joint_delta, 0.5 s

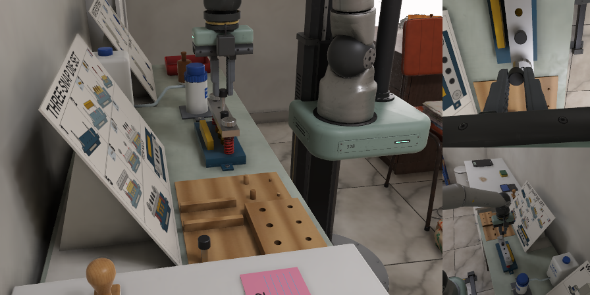R joints 61 6 -1 114 1 59 118, 236 -361 127, 1 0 -100, 0 100 0, 17. Torso joints 406. Camera 1103 -512 421, -89 15 -43, 17 98 -1

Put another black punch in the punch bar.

R537472459575501456422483
